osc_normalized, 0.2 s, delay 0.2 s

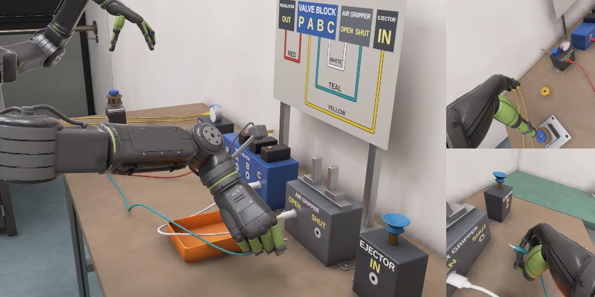R 620 -420 48, 40 7 -91, 18 -98 0, 2, tips 18 34 106, 19 57 107, 6 45 62, -10 43 56, -22 42 51. L 430 375 286, 0 0 -100, -100 0 0, 96, tips 15 12 123, 21 -106 124, 4 -106 125, -13 -107 122, -28 -104 102. Base. Camera 375 -1091 508, 21 91 -36, 97 -22 0

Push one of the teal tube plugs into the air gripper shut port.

[0.003, 0.002, 0.001, 0.000, 0.000, 0.000, 1.00, 0.003, -0.033, 0.021, -0.004, 0.030, 0.022, 0.000, 0.000, 0.000, 0.000, 0.000, 0.000, -0.001, 0.001, -0.007, 0.000, 0.003, -0.001, 0.000, 0.000, 0.000, -1.00, 0.000, 0.000, 0.000, 0.000, 0.000, 0.000, 0.000, 0.000, 0.000, 0.000, 0.000, 0.000, 0.000, 0.000, 0.000, 0.000, 0.000, 0.000]
